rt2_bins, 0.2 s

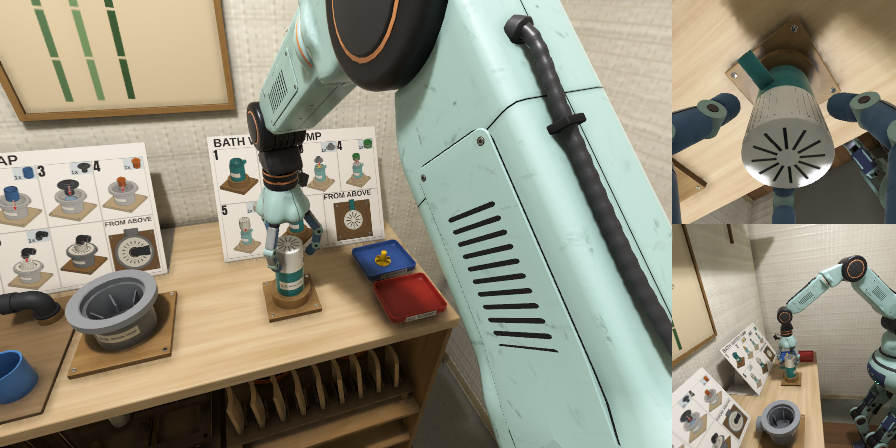R 541 -39 131, -1 -1 -100, -99 -17 1, 71, tips 0 -44 147, 38 21 147, -38 21 147. Base. Camera 64 162 550, 69 -45 -57, -53 -85 3

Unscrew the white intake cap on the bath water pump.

0 128 128 128 128 128 128 147 128 130 128 126 127 128 130 127 128 128 128 128
